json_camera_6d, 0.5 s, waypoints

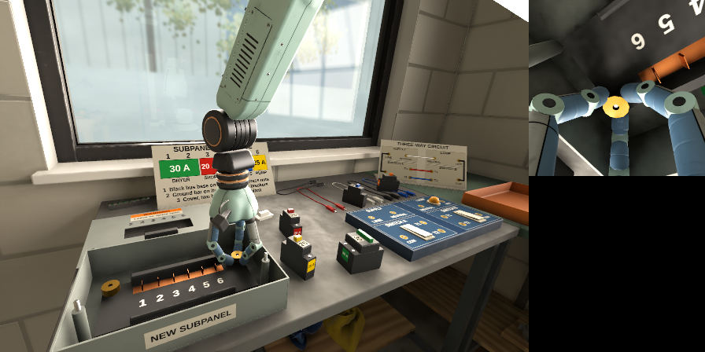R -56 162 490, 2 97 25, -80 -13 58, 18, tips 0 -17 145, 16 4 144, -13 12 144. Base. Camera 330, 5 -95 -30
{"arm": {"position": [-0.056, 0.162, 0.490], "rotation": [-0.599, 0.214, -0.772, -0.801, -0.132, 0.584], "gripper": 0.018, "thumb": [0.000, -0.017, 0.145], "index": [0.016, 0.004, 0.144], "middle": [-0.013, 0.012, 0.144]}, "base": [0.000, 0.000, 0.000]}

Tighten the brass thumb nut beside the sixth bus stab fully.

{"arm": {"position": [-0.057, 0.160, 0.490], "rotation": [-0.344, 0.264, -0.901, -0.928, 0.049, 0.368], "gripper": 0.025, "thumb": [0.000, -0.022, 0.145], "index": [0.020, 0.006, 0.145], "middle": [-0.016, 0.014, 0.144]}, "base": [0.000, 0.000, 0.000]}
